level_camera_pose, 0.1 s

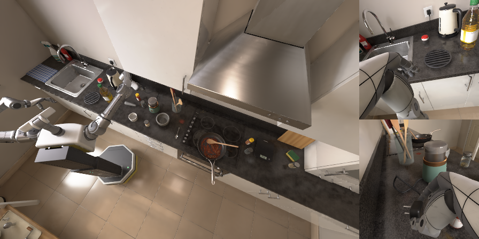R -400 1234 1046, 49 80 35, 54 4 -84, 22, tips 15 28 133, 16 84 135, 7 48 68, -11 46 61. L -1202 1113 696, 31 95 -5, -13 -1 -99, 104, tips 9 10 133, 25 -113 135, 7 -112 136, -11 -113 131. Base. Camera 1338, 2 89 46, 100 -2 0
R400809511549580535554504416022t500500500i500500500m500500500r500500500 L200778424531595495487499401104t500500500i500500500m500500500r500500500 B500500500

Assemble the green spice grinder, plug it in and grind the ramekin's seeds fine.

R402805512538580546556519420007t502539484i510442473 L200778424530595495487499401104
